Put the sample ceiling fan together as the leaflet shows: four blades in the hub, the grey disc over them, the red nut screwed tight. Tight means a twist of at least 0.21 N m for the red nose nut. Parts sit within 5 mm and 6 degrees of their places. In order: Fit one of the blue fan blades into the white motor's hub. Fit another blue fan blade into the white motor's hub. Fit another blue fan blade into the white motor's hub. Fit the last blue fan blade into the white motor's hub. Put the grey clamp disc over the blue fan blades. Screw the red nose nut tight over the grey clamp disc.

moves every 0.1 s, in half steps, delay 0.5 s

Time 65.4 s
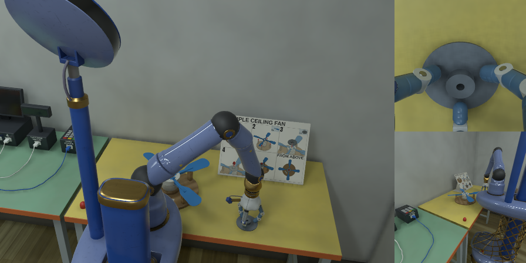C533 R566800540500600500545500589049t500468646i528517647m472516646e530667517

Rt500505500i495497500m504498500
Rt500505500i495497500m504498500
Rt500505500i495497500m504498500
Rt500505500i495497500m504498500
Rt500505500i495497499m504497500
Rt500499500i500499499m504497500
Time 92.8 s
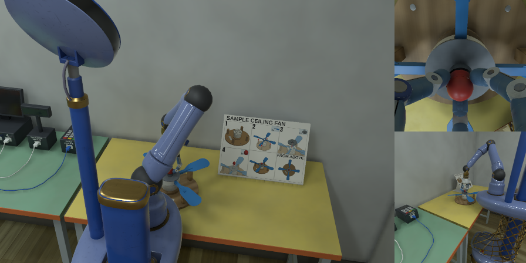C533 R480772588500600500492500400026t500478647i518510647m482510647e505652536

R499498497500618500500
R498498499500616500500
R498498499500618500500
R498498499500618500500
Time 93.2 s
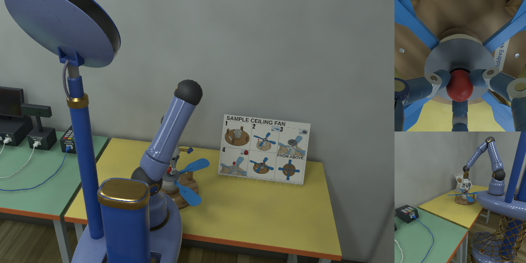C533 R480773588500600500426500433023t500479646i517509646m483509646e496648537

R498498499500616500500
R498498499499618502500
R498498499499616502500
R498498499500616500500
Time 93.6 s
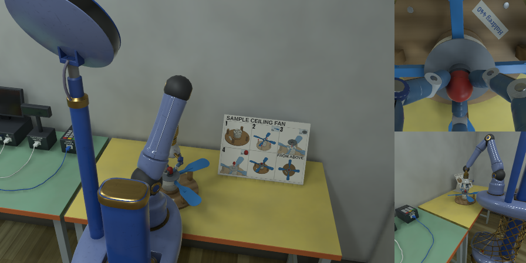C533 R480773588500600500401500515023t500479646i517509646m483509646e487646539

R498498499500618500500
R497498501500616500500
R497498501500618500500e483500504
R497498501500618500500
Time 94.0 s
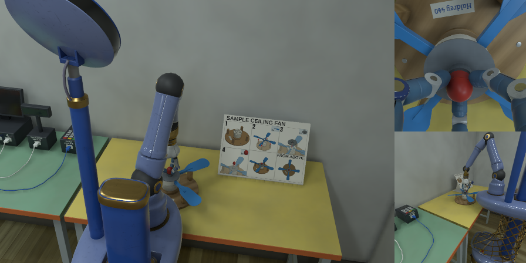C533 R480773588499600500449500586023t500480646i517509646m483509646e481645540

R499498502499616502500
R500498500500616500500
R500498500500616500500i485490492
R500498500500616500500
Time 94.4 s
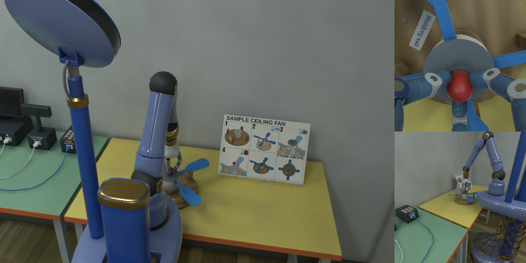C533 R480773588500600500544500590023t500480646i516510646m482509646e476644541

R500498500500616500500
R500498500500616500500
R500498500500616500500
R500498500500614500500
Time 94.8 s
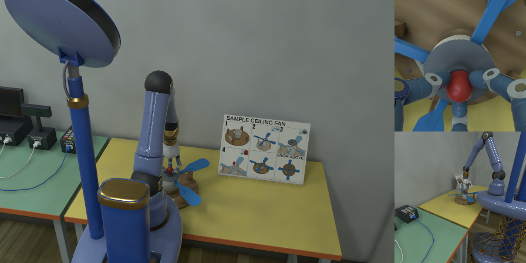C533 R480773588500600499594500533023t500480646i516510646m482510646e472644542

R501500498501616498500
R501500498500618500500
R501498498500616500500
R501498498500608500500
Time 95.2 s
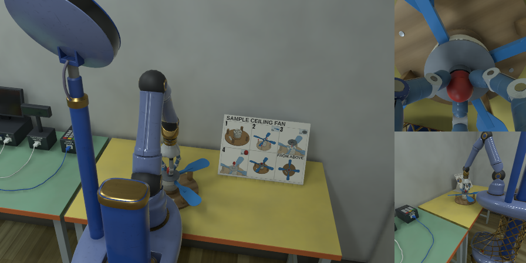C533 R480773588499600499585500448023t500480646i517510646m483510646e467644543

R501500498500568500500
R501498498500524500500
hold
hold
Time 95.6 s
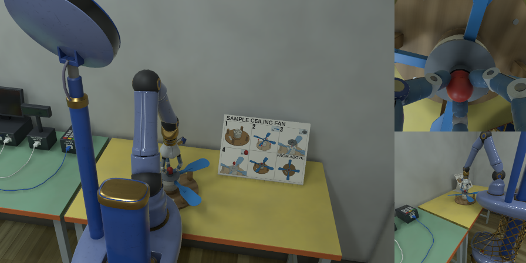C533 R480773588499600500514500401023t500480646i517509646m483510646e461645544

R501498498498498499500t500511496i487493494m513491493e488502502
R501498498500494500500t500504499i496498498m505497498e486504503
R500498500500480500500t500500499i501500500m500501500e491502501
R500500500500460500500t500499499i501501500m499501500
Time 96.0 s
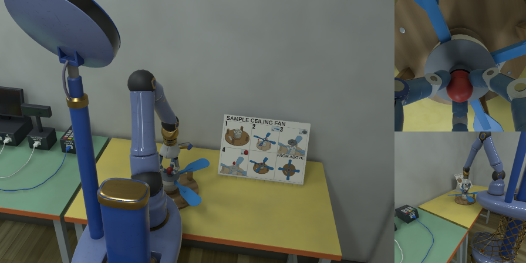C533 R480773588500600500473500404023t500480646i517509646m483510646e459645544

R500500500500428500500t500499500i502501500m499502500
R500500500500400500500t500498500i502501500m499502500
R501498503500390500500t500496500i505502500m496503500
R499498502500386500500t500495500i505502500
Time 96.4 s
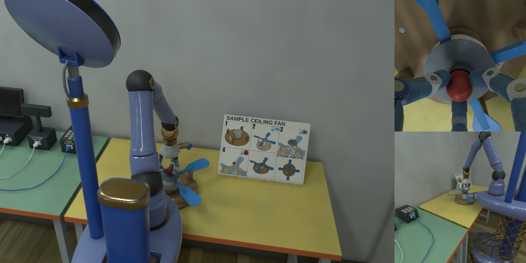C533 R480773588500600500477500403025t500479647i517510646m482509647e457645544

R499500502500386500500t500497500m497502500
R500500500500388500500
R499498502500386500500i500501500
R500498500500386500500
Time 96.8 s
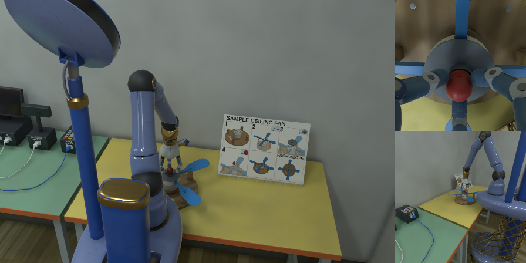C533 R480773588500600499535500406030t500476646i519511647m480511647e461645544

R500500500500388500500
R500500500499388502500
R497500501499388502500
R497500501500386500500
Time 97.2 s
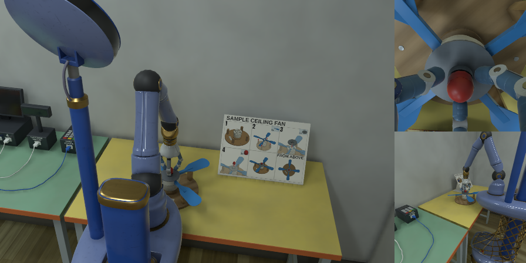C533 R480773588500600499597500476038t500473646i524513647m477513647e466644543

R498500499500386500500
R501498498500386500500
R501500498500388500500
R498500499500386500500
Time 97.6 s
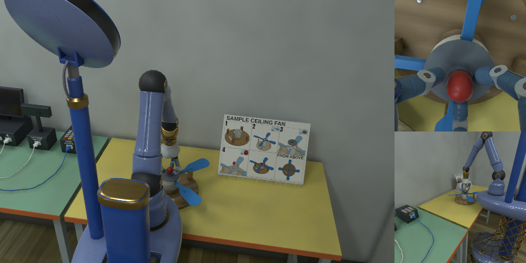C533 R480773588500600499588500548038t500473646i523514647m477513647e471644542

R498500499500386500500
R501500498500388500500
R501500498498388499500
R501500498498386499500
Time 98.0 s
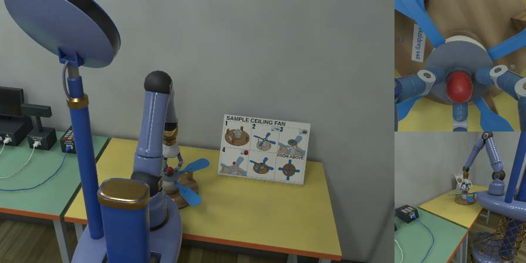C533 R480773588500600500520500598038t500473646i523514647m477513647e475644541

R501500498500386500500e535504495
R501500498500388500500
R503498499500386500500
R500500500500386500500
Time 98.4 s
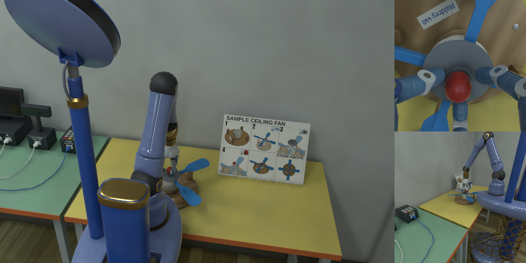C533 R480773588500600500431500573038t500473646i523514647m477513647e480645540

R500500500500388500500
R502500501500386500500
R502500501500388500500
R502500501500388500500
